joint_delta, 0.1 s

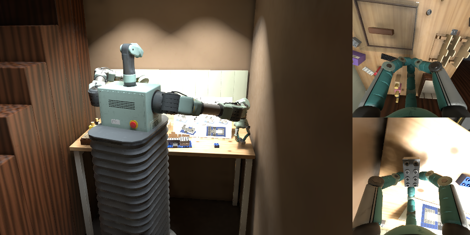R joints 67 52 -71 57 -133 100 56, 553 -501 48, 0 0 -100, -13 99 0, 33, tips 0 -25 146, 22 13 146, -19 11 145. L joints 100 37 -106 95 -112 94 -101, 530 202 169, 1 0 -100, -63 -77 0, 0, tips 0 8 146, 8 -3 147, -5 -4 147. Torso joints 409. Base. Camera -1145 -713 810, 87 34 -34, 36 -93 -1

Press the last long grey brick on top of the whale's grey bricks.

R517529495626482550585485t500503499i498496499m501500500 L500501500501500500500500t500496499i495503497m505503497 B500500500
